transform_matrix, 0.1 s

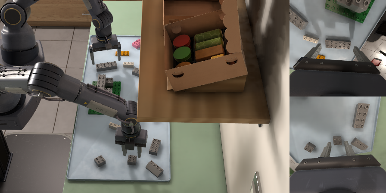R 566 -330 57, 1 0 -100, 99 -12 0, 43. L 426 191 57, 0 0 -100, -97 -23 0, 108. Base. Camera 646 -1364 1449, -2 69 -72, 100 2 -1
right matrix: 0.121 0.993 0.005 0.566 0.993 -0.121 0.004 -0.330 0.005 0.005 -1.000 0.057; gripper: 0.043
left matrix: 0.234 -0.972 0.001 0.426 -0.972 -0.234 -0.003 0.191 0.003 0.000 -1.000 0.057; gripper: 0.108
base: 0.000 0.000 0.000

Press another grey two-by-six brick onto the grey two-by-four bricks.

right matrix: 0.121 0.993 0.005 0.566 0.993 -0.121 0.005 -0.330 0.006 0.004 -1.000 0.057
left matrix: 0.234 -0.972 0.001 0.425 -0.972 -0.234 -0.003 0.190 0.003 0.000 -1.000 0.051
